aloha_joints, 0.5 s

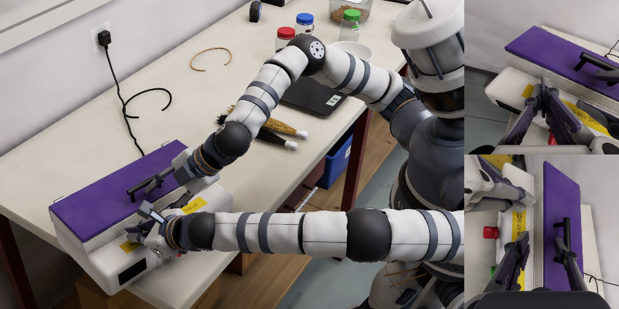R joints 136 3 49 72 -87 -61 26, 601 -86 126, 63 -22 -74, 44 -69 57, 46. L joints 120 7 46 52 -8 -23 151, 660 -19 96, 55 -61 -56, -59 -77 26, 0. Torso joints 429. Camera 623 809 943, -15 -77 -62, -98 19 0
[2.097, 0.125, 0.799, 0.903, -0.144, -0.406, 2.632, 0.00, 2.372, 0.056, 0.855, 1.256, -1.523, -1.060, 0.459, 0.38, 0.429]

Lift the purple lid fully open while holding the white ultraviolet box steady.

[2.075, 0.116, 0.797, 0.884, -0.147, -0.410, 2.624, 0.00, 2.386, 0.077, 0.877, 1.210, -1.532, -1.094, 0.381, 0.33, 0.429]
